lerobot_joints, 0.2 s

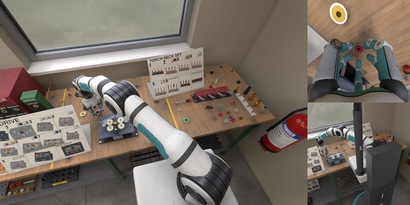R joints -36 70 50 0 60 121, 640 420 893, 0 0 -100, 8 -100 0, 46, tips 0 -31 147, 30 -10 146, 18 25 146, -18 25 146, -29 -9 147. Torso joints 763. Base. Camera 16 173 1701, 59 -14 -80, -23 -97 0
{"j1.pos": -35.8, "j2.pos": 69.8, "j3.pos": 50.4, "j4.pos": 0.2, "j5.pos": 59.8, "j6.pos": 121.4, "grip.pos": 29, "thumb_x.pos": 0.0, "thumb_y.pos": -30.6, "thumb_z.pos": 146.7, "index_x.pos": 29.7, "index_y.pos": -9.9, "index_z.pos": 146.3, "middle_x.pos": 18.4, "middle_y.pos": 24.6, "middle_z.pos": 146.4, "ring_x.pos": -18.1, "ring_y.pos": 24.9, "ring_z.pos": 146.3, "little_x.pos": -28.8, "little_y.pos": -9.2, "little_z.pos": 146.8, "t1.pos": 763.1, "forward.pos": 0.0, "left.pos": 0.0, "turn_left.pos": 0.0}

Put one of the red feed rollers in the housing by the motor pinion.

{"j1.pos": -36.0, "j2.pos": 71.9, "j3.pos": 49.5, "j4.pos": -0.3, "j5.pos": 58.4, "j6.pos": 126.2, "grip.pos": 29, "thumb_x.pos": 0.0, "thumb_y.pos": -30.5, "thumb_z.pos": 146.6, "index_x.pos": 29.8, "index_y.pos": -10.0, "index_z.pos": 146.3, "middle_x.pos": 18.6, "middle_y.pos": 24.7, "middle_z.pos": 146.4, "ring_x.pos": -18.1, "ring_y.pos": 25.1, "ring_z.pos": 146.3, "little_x.pos": -29.2, "little_y.pos": -9.3, "little_z.pos": 146.9, "t1.pos": 763.2, "forward.pos": 0.0, "left.pos": 0.1, "turn_left.pos": 0.0}
